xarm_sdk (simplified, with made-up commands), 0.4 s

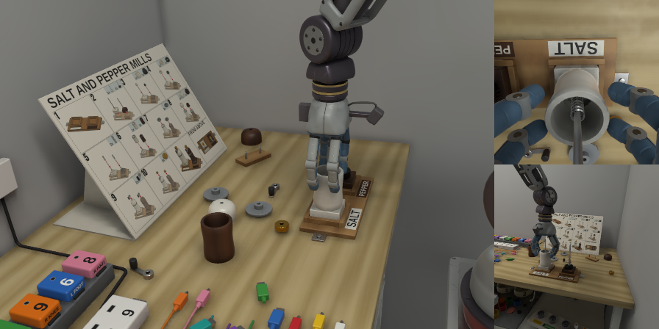R 610 -196 945, 0 1 -100, -1 100 1, 55, tips 18 -36 147, 18 36 146, -18 36 146, -18 -36 146. Base. Camera 435 616 1376, 34 -83 -44, -93 -36 -6
arm.set_servo_cartesian([610.5, -196.5, 945.1, 179.7, -0.1, -179.3])
arm.set_gripper_position(371)
arm.move_thumb(18.3, -35.5, 146.5)
arm.move_index(18.4, 35.5, 146.3)
arm.move_middle(-18.4, 35.8, 146.2)
arm.move_ring(-18.4, -35.7, 146.2)
base.move(0.0, 0.0, 0.0)

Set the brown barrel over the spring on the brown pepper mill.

arm.set_servo_cartesian([610.6, -196.4, 977.8, 179.7, -0.1, -179.3])
arm.set_gripper_position(374)
arm.move_thumb(18.2, -35.8, 146.6)
arm.move_index(18.4, 35.8, 146.4)
arm.move_middle(-18.4, 36.0, 146.3)
arm.move_ring(-18.4, -35.6, 146.2)
